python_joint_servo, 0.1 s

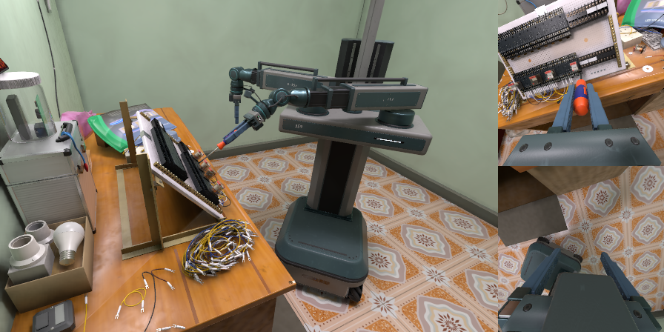R joints 103 3 17 0 -90 -38, -44 -579 784, 0 0 -100, -91 -42 0, 80. L joints -59 62 53 -20 -36 -170, 457 -412 891, 59 -59 -55, -78 -59 -20, 23. Torso joints 533. Camera 1267 -57 1274, -83 -28 -49, -34 94 4
right.servo_j([1.794, 0.003, 0.017, -0.002, -1.572, -0.655])
right.gripper.move(0.080)
left.servo_j([-1.025, 0.062, 0.053, -0.341, -0.626, -2.969])
left.gripper.move(0.023)
torso.move(0.533)

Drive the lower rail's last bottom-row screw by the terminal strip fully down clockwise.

left.servo_j([-1.026, 0.060, 0.052, -0.347, -0.615, -2.952])
left.gripper.move(0.000)
